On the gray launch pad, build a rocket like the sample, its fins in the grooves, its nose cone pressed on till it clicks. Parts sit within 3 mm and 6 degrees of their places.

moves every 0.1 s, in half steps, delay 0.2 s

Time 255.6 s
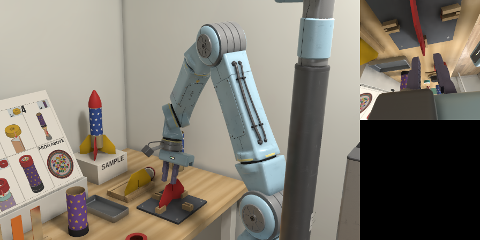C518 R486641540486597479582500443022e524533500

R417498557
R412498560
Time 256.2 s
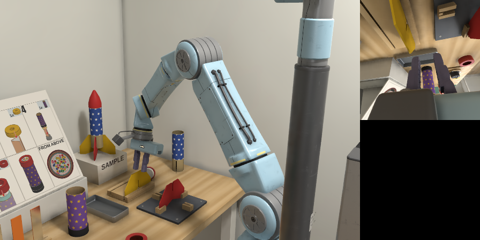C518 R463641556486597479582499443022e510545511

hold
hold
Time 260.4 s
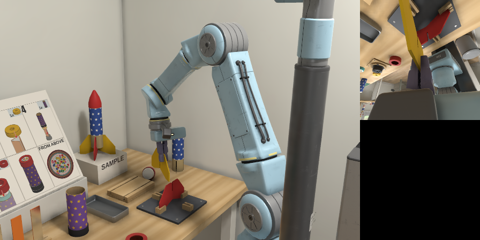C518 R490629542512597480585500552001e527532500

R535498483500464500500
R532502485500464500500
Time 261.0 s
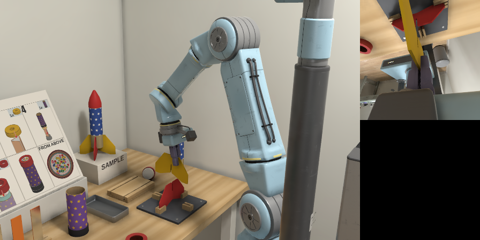C518 R499630537518597487560500580001e532529495

R500506500
hold
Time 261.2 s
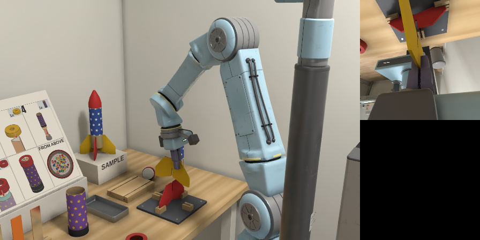C518 R500633537518598488557499582001e531530496

hold
R500510500
R500522500498500500500
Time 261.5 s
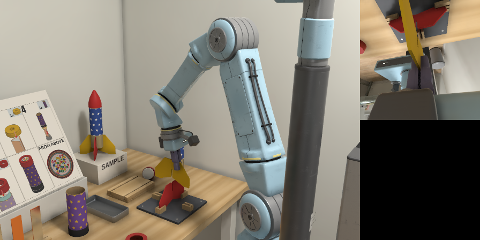C518 R500633538518598488557499582001e531530496

R500532502
R501538502
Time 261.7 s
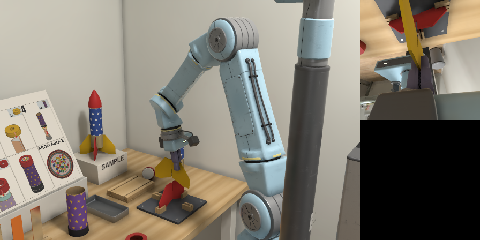C518 R500635537519597487557500582001e530530497

R502540500
R500536500
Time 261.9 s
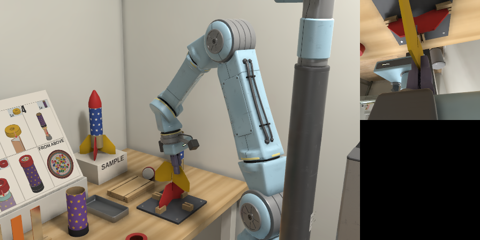C518 R500638538519597487557500582001e529532500

R500530500
R500524500
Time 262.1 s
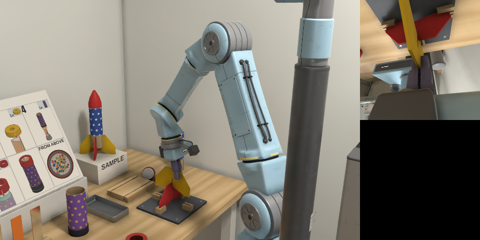C518 R500642538519597487557500582001e527533502

R500520500
R500516500
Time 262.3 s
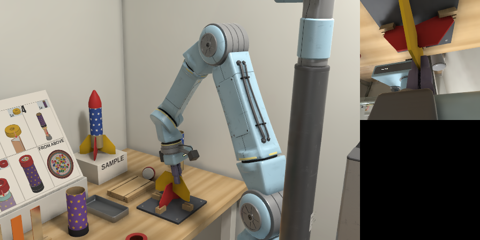C518 R500646538518597487557500582001e526534504

R502510499
R502506499
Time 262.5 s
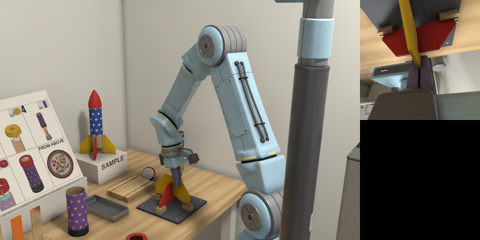C518 R500648538518597487557500582001e525535505

R502506499499500498500
R500510500497500495500
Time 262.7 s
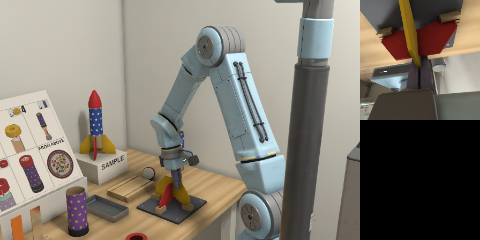C518 R500648538518597487557500582001e525535505

R500514500497500495500
R500514500497500495500
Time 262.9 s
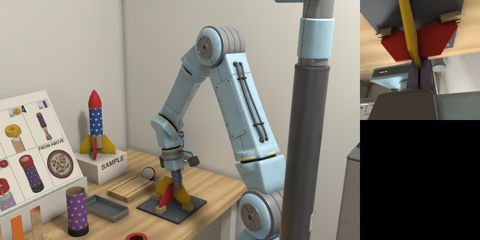C518 R500649538519597487557500582001e524536506

R500510500
hold
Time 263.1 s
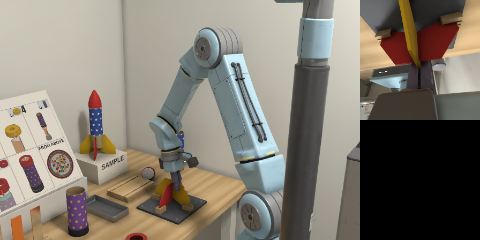C518 R500651538521597486557500582001e523537507

hold
R502502500500500500516
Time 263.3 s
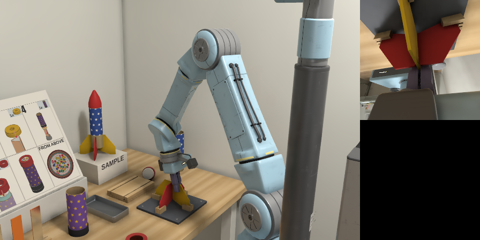C518 R500651538521597485557500582001e523537507

hold
hold
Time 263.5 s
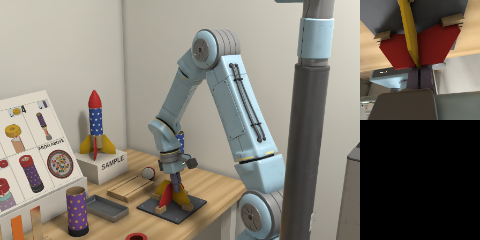C518 R500651538521597485557500582001e523537507

hold
hold
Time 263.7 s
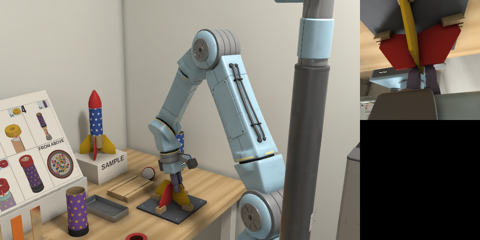C518 R500651538521597485557500582020e523537507

hold
R500500500
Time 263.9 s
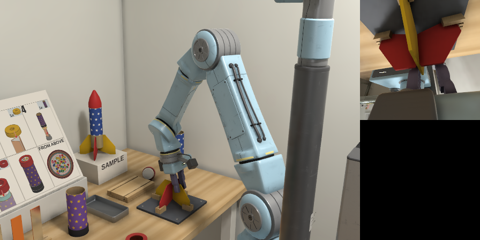C518 R500651538521597485557500582022e523537507

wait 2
R499486498
R497470495
R499456498500496500500
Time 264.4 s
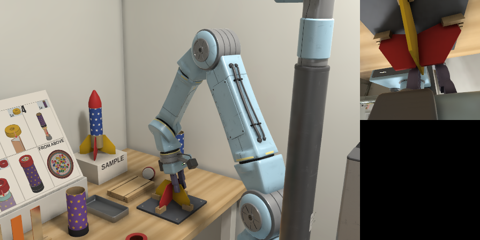C518 R500651538521597485557500582022e523537507

R499452506500494500538
R500460525500488500500
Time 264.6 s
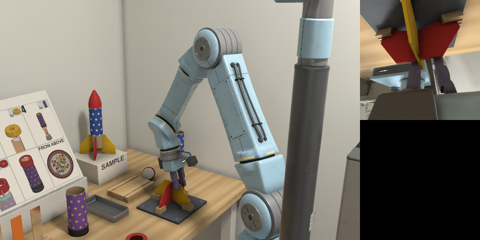C518 R500647537522597485557500582022e525535504

R501472548500480500500
R501474574500474502500
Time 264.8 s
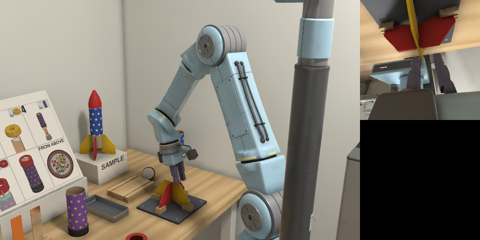C518 R499642538522597486554500584028e526533502

R502470589500470502500
R503466595500466502500e509516539
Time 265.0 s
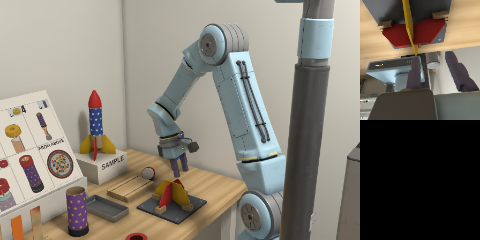C518 R500639545523597488546500589054e527534505

R502466597500464502500
R504468597501466502500
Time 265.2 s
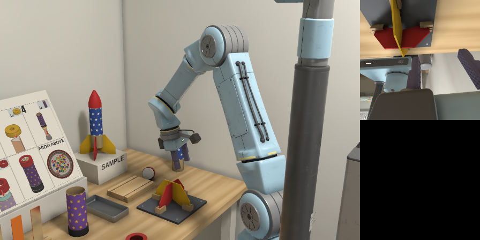C518 R500635555523597490536501593060e528536509

R503468595501466502500
R503468595501466502500
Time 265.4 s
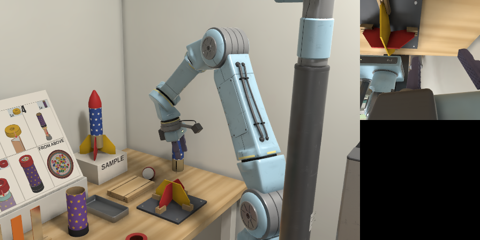C518 R501631566524597493522501597060e529538513

R502466599501466502500
R502466597501466502500
